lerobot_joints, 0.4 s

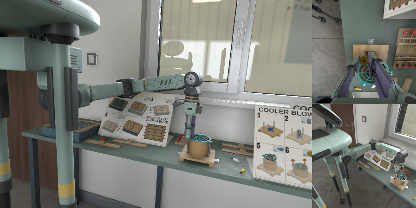R joints 8 93 80 95 86 100 167, 529 -435 854, 0 0 -100, 100 0 0, 22. Torso joints 589. Base. Camera -302 -538 1114, 94 30 -16, 32 -95 6
{"j1.pos": 7.7, "j2.pos": 93.3, "j3.pos": 79.6, "j4.pos": 95.0, "j5.pos": 85.7, "j6.pos": 100.1, "j7.pos": 166.8, "grip.pos": 18, "t1.pos": 588.6, "forward.pos": 0.0, "left.pos": 0.0, "turn_left.pos": 0.0}

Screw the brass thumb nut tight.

{"j1.pos": 7.6, "j2.pos": 93.9, "j3.pos": 80.2, "j4.pos": 95.0, "j5.pos": 85.1, "j6.pos": 99.4, "j7.pos": 147.0, "grip.pos": 31, "t1.pos": 588.7, "forward.pos": 0.0, "left.pos": -0.1, "turn_left.pos": 0.0}
